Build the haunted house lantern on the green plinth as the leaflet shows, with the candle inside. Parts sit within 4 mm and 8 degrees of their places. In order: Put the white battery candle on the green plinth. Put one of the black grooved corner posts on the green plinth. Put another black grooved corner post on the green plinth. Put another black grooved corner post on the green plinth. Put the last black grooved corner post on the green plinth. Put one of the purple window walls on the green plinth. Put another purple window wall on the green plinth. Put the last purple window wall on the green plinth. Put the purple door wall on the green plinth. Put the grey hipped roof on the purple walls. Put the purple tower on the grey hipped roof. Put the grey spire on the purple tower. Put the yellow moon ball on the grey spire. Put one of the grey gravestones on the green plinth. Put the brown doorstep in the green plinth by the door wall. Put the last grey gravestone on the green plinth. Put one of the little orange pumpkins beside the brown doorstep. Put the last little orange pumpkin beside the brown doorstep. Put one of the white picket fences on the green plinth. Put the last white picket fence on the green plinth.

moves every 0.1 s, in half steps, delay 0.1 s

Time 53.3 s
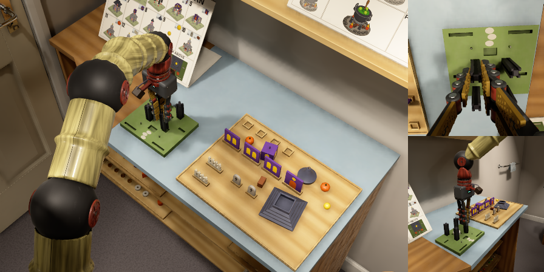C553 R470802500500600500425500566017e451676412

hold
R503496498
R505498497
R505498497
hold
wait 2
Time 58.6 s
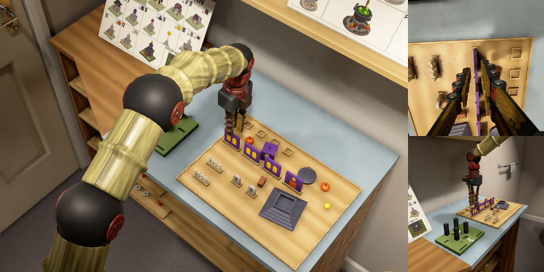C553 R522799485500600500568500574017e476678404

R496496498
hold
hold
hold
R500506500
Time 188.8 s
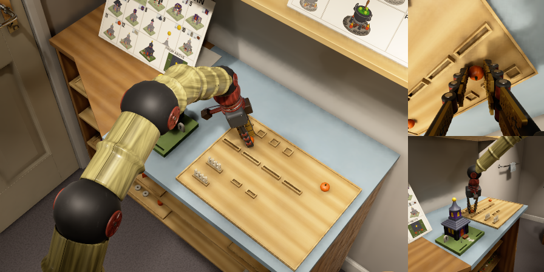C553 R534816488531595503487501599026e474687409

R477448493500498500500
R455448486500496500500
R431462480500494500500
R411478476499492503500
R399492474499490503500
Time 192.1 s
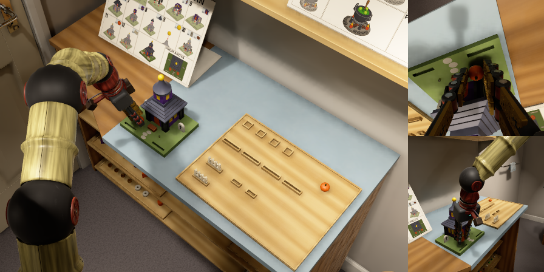C553 R449811505527595515452500588026e431678411

R503498498
R504500500
R504504500
R503506498
R502506496
R501506497
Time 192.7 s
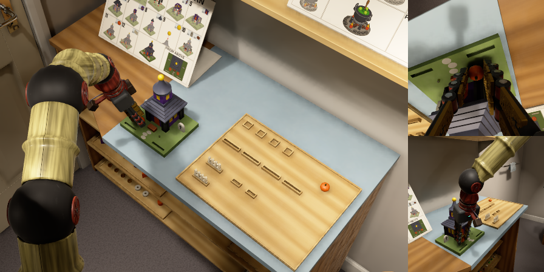C553 R450812505527595515452500588026e431679412

R501504497
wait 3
R501496497500500500510
R501496497500500500507
hold
hold
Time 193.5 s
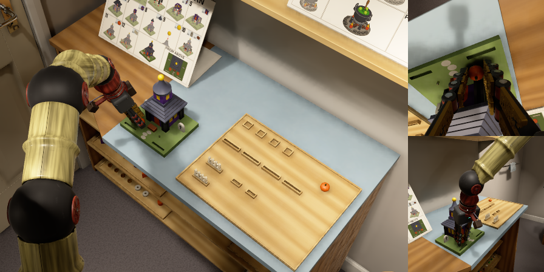C553 R450813505527595515452500588026e431680413

hold
hold
hold
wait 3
R496476493
R491458486
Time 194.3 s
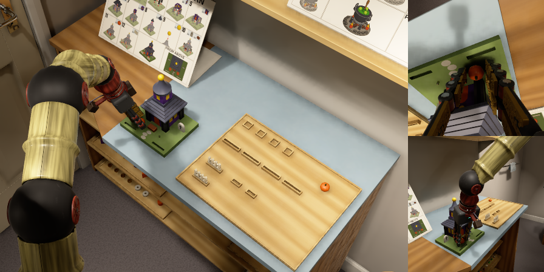C553 R450813505527595515452500588033e431680413

R491446470500498500500
R501454450500496500506
R531468433500492500500
R564484425498490501500
R584494423497488502500
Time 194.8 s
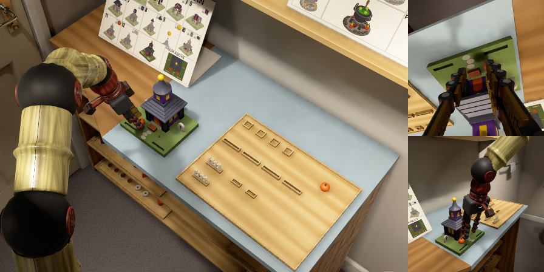C553 R452803494527595517448500585033e432670403

R590498425498486501500
R592496428498486501500
R593496430497486499500
R595494438497486499500
R598496441499486498500
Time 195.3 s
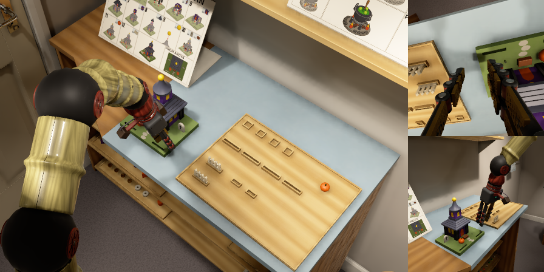C553 R475803476523596519438500578039e443661392

R605494448499486498500
R606494454499486498500
R609496460498486501500
R610498464498488501500
R612494472499488498500
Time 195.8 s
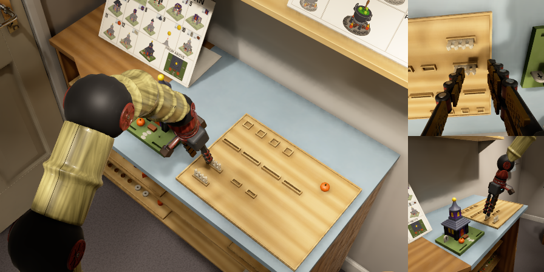C553 R501803463519596521428500569039e457658385

R612494475499486498500
R612494475499486498500
R611496473501486497500
R611494473501486497500
R611494473499486498500
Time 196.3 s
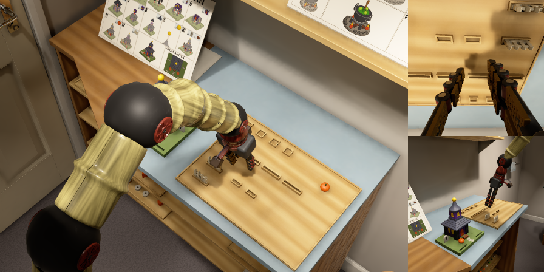C553 R527802458517596523421500561039e472660382

R612494475499486498500
R610496476501486497500
R608496472501486497500
R609494474501486497500
R607492475502486499500
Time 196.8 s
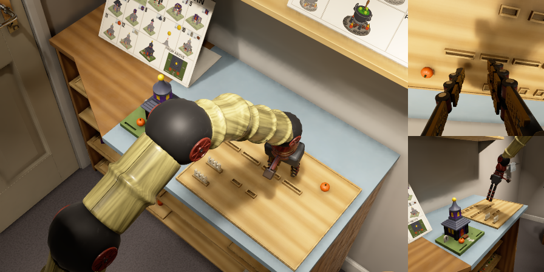C553 R559802450514596525413500549039e488666379

R604496474502486499500
R592500477501488497500
R576506483501492497500
R552512489501494497500
R534516490501496497500
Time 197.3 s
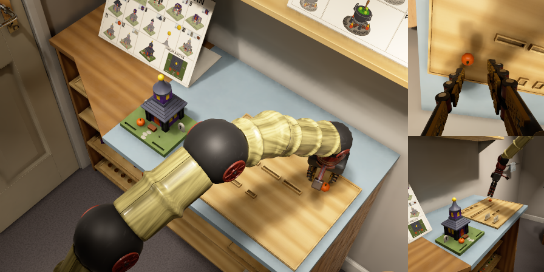C553 R581803445511596527408499540039e503676376

R516518495
R507518496
hold
R498502497
hold
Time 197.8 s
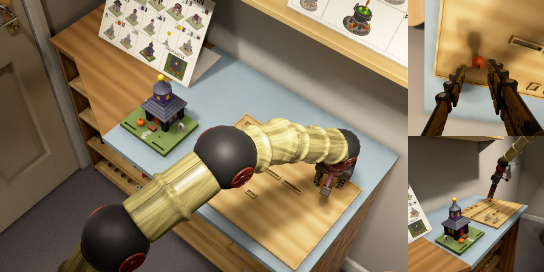C553 R587808444511596527408500539039e507681377

hold
hold
hold
R496496500
R493496500
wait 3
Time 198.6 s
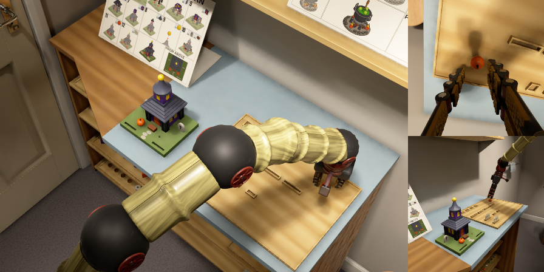C553 R586808444511596527408500539039e507680377

R496504500
R494514502
R494524502
R496526500500500500500
R497522499
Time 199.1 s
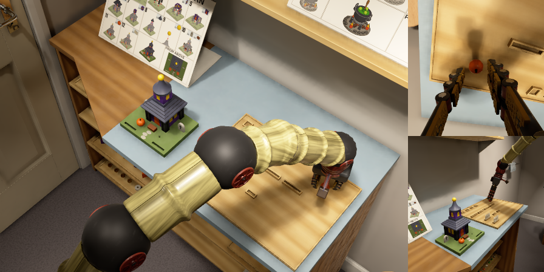C553 R586812444511596527408500539039e507682378

R497514499500500500483
R497506499
R496500498
Re511506507
R499496498
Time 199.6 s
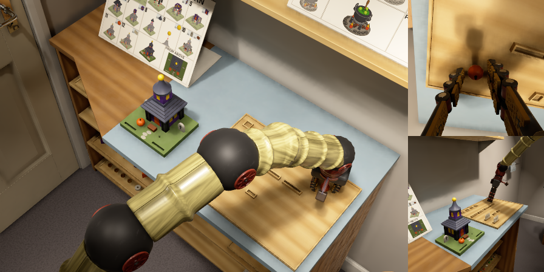C553 R585816444511596527408500539039e508685378

hold
hold
hold
R496496498
R496496498500498500495
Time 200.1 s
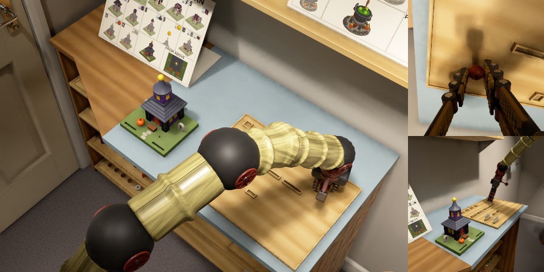C553 R586816444511596527408500539026e509685379

hold
R499496498500500500500
hold
hold
R491480501
R484466505500498500500
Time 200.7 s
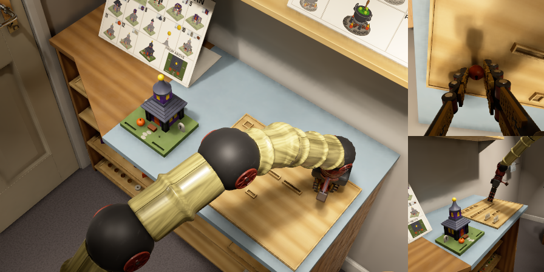C553 R586816444511596527408500538026e509685379

R467460516500496500500
R448468526498492501500
R426478540500490500500
R410486549500488500500
R398492552498486501500
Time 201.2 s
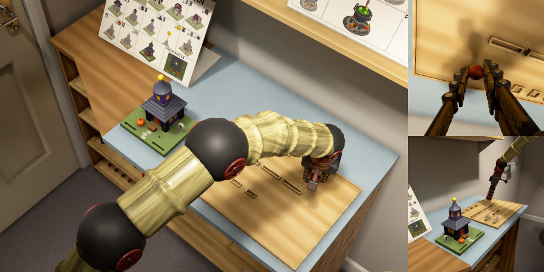C553 R576809450510596527406500534026e502678380

R399492554498486501500
R399492554500486500500
R398494552501486502500
R397492551501486502500
R395492547501484502500
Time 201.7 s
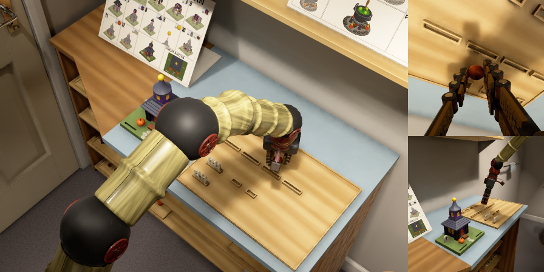C553 R551808464507596527403501522026e490673387

R392492542501484502500
R390494536501486502500
R390492532501486502500
R388494525500484500500
R387492519500484500500
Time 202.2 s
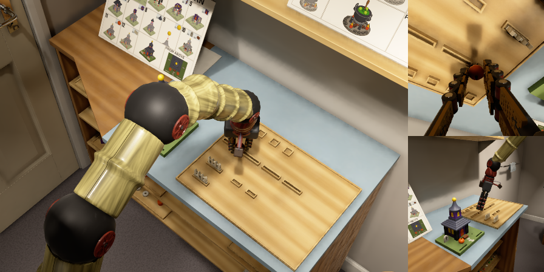C553 R524807476503596528400500510026e477669392

R385494513501486502500
R384492511501486502500
R386494510501486502500
R387494508501486502500
R388496509501486502500
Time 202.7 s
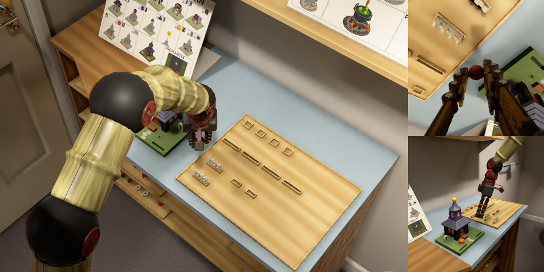C553 R494806480500596528400501497026e463664393

R395500517501486502500
R406504524501488502500
R431512529501492502500
R456516532501494502500
R481514526
